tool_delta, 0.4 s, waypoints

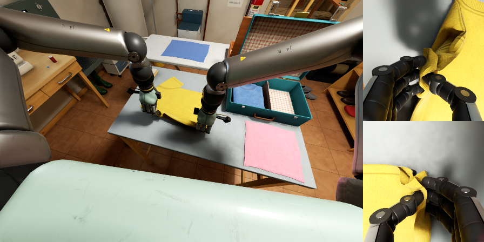R 109 532 293, 0 100 0, -28 0 -96, 1, tips 0 -8 143, 23 7 145, 0 11 147, -23 7 145. L -142 497 375, -1 100 0, 23 0 97, 0, tips 0 7 143, 23 -5 145, 0 -12 147, -23 -5 145. Base. Head 8 58. Camera 577, 0 85 53, 100 0 0

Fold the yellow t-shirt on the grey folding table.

R499513509500500500499t500505498i500500500m500495498r500499500 L502480522501500489499t500495498i500500500m500506498r500500500
